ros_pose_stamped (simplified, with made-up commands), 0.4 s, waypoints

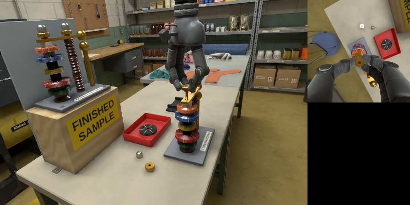R 521 -491 1125, 0 0 -100, 62 -79 0, 17, tips 0 -21 176, 15 18 178, -15 19 178. Base. Camera 560 31 1306, 11 -91 -41, -99 -8 -8
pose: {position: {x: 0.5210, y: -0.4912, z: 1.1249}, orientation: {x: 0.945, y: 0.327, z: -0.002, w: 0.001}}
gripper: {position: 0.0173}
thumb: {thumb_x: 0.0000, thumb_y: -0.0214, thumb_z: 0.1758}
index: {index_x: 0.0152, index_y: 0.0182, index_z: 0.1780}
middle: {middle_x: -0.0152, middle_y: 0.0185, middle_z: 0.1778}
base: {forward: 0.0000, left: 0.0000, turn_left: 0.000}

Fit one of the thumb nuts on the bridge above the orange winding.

pose: {position: {x: 0.5207, y: -0.4912, z: 1.1094}, orientation: {x: 0.944, y: 0.329, z: -0.001, w: 0.001}}
gripper: {position: 0.0025}
thumb: {thumb_x: 0.0000, thumb_y: -0.0136, thumb_z: 0.1728}
index: {index_x: 0.0152, index_y: 0.0117, index_z: 0.1754}
middle: {middle_x: -0.0152, middle_y: 0.0124, middle_z: 0.1755}
base: {forward: 0.0000, left: 0.0001, turn_left: 0.001}
